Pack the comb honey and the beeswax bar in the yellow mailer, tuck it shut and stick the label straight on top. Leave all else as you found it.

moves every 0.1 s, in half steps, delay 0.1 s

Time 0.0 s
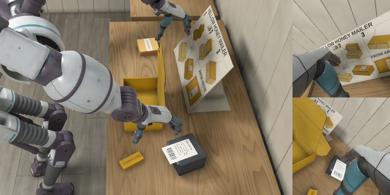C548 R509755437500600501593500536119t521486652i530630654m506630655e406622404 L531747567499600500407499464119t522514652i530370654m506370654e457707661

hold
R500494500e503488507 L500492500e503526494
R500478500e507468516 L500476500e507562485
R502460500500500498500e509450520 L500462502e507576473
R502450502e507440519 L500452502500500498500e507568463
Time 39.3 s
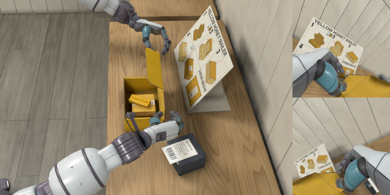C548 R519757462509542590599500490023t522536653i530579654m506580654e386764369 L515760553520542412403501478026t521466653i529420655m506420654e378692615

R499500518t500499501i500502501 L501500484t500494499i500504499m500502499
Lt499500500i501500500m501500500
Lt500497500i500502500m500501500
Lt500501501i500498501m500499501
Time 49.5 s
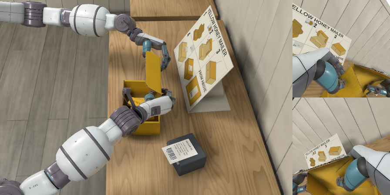C548 R514759490505542590600499495012t521539653i530570654m506573654e393765378 L514761529511542410401501488010t521459652i530427654m506429653e371749603

Rt500504499 Lt501495499i499506499m500501500
R502500500i500497500m500498500 Lm500501500
Rt500503499 Lt501495499i500506499
Lt501496499m500501500
Rt500504500m500499500 Lt501499500i500504499
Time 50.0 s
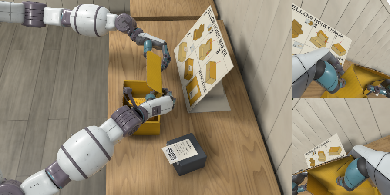C548 R515759491505542590600499495008t522541652i530568654m506570654e394765379 L514761529511542410401501488007t521457652i530428655m506430653e371749602

hold
Ri499498499m500499500 L496500499500504500500t501502501i500499500m500496501
Rt500505499i499497499m500498500 L492500497500506502500t501508501i500492500m500489501
Rt500506499i500496499 L492500488t501512501i500488500m500485501
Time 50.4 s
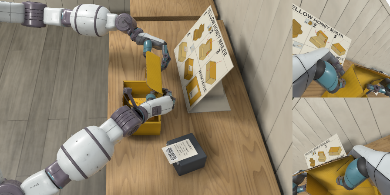C548 R515759490505542590600499495007t522542653i530568654m506570654e394765379 L514761529510542410401500490009t521458652i530428655m506428654e372749602

Rt501507498i500495499m500497499 L494500479t501512501i500487500e502496502
Rt501507498 L497500473t501509501i500492500m500493500
Rt501508498i500494498m500496499 L501500472t501506500i500497500
L503502472m500499500
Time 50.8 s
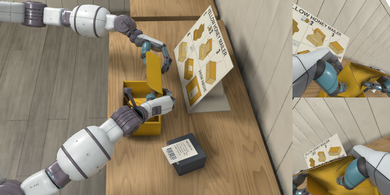C548 R515759490505542590600499495006t522542653i530568655m505569654e394765379 L512761525509542410400500490036t520471653i530414655m506415654e372748602

L503500474t502502500
L501500484
Lt502499501
Lt502498500
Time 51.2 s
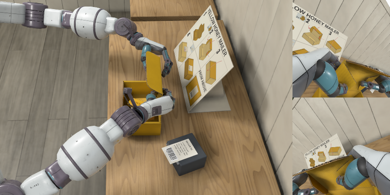C548 R515759490505542590600499495005t522542653i530567654m505568655e394765379 L513761521509542410400500490039t521474653i530414655m506414654e373748600

Lt501497500
Rt501509497i499494498 Lt501497500
Rt500508498 Lt500499500i500501500m500501500
L498500500500500498500i500505500m500505500
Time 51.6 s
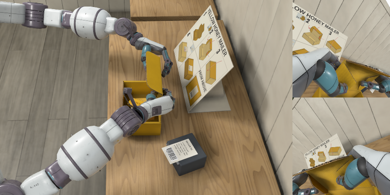C548 R515759490505542590600499494005t522542653i530567654m505568655e394765379 L513761521509542410400500490038t522472653i530414655m506414654e373748600

L498500500501500496500i500508500m500508500
L500502498501500496500i500511500m500511500
L504500499t500499500m500507500
L507500497t500494499i500499499m500498499
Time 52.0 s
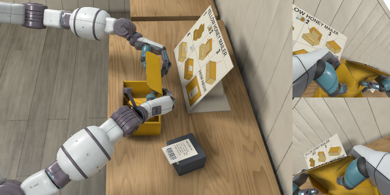C548 R515759490505542590600499495005t521542653i529567654m505568655e394765379 L513761521509542410400502491029t522473653i530423655m506423655e372749600

L507500497t500490498i500498499
L508500499m500497499
Rt501510497 L508500501t500492499i500503500m500502500
Rt501511497i500493498m501496498
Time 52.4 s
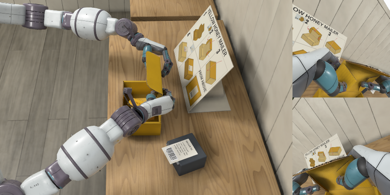C548 R515759490505542590600499494005t522542653i529567654m505568655e394765379 L514761521509542410400502491025t521467652i530422654m506420654e373749599

Rt501512497i500492497
Rt501511497 Lt500496500m500501500
Lt500495499m500501500
Li500501499m500501500
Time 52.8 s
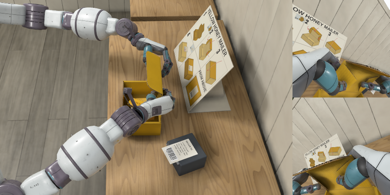C548 R515759490506542590600499494005t522543653i530567655m506568655e394765379 L514761520509542410400502491020t522465653i530426654m506423654e374749599

Lt500495499i500502500m500502500
hold
R500500500 L500500500
Lt500496500i500501500m500501500
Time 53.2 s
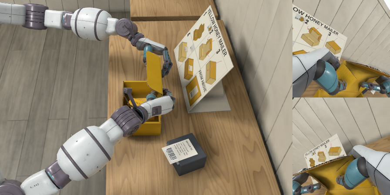C548 R515759490506542590600499494005t522543653i530567655m506568655e394765379 L514761520509542410400502491017t521463652i530427654m506425654e374749599

hold
Rt500507498i500494498m500497499 L502498502t500494499i500502499m500502500
Lt500493499i500503499m500502500
Lt501492498i500504499m500503500
Lt501492498i500504499
